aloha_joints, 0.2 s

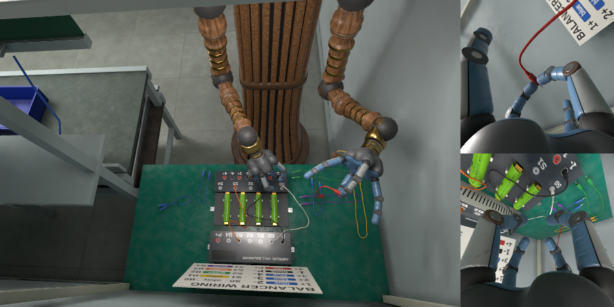R joints -24 -8 4 120 13 -85 -69, 539 -18 223, 35 35 -87, -7 93 35, 60, tips 0 -40 179, 40 0 179, 0 40 179, -40 0 179. L joints -5 3 20 128 60 -60 -37, 706 179 586, 82 -57 0, -6 -7 -100, 5, tips 0 13 161, 116 0 177, 1 -11 161, -116 0 176. Torso joints 623. Base. Camera 934 -63 1466, -39 -11 -92, -4 99 -10
[-0.088, 0.044, 0.342, 2.226, 1.056, -1.056, -0.649, 0.02, 0.000, 0.013, 0.161, 0.116, 0.000, 0.177, 0.001, -0.011, 0.161, -0.116, 0.000, 0.176, -0.414, -0.140, 0.075, 2.097, 0.227, -1.478, -1.196, 0.31, 0.000, -0.040, 0.179, 0.040, 0.000, 0.179, 0.000, 0.040, 0.179, -0.040, 0.000, 0.179, 0.623, 0.000, 0.000, 0.000]

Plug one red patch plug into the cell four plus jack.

[-0.088, 0.043, 0.341, 2.228, 1.055, -1.055, -0.647, 0.00, 0.000, 0.003, 0.153, 0.116, 0.000, 0.177, -0.001, 0.004, 0.148, -0.115, 0.000, 0.177, -0.414, -0.140, 0.075, 2.096, 0.227, -1.477, -1.197, 0.31, 0.000, -0.039, 0.179, 0.040, 0.000, 0.179, 0.000, 0.040, 0.179, -0.039, 0.000, 0.179, 0.623, 0.000, 0.000, 0.000]
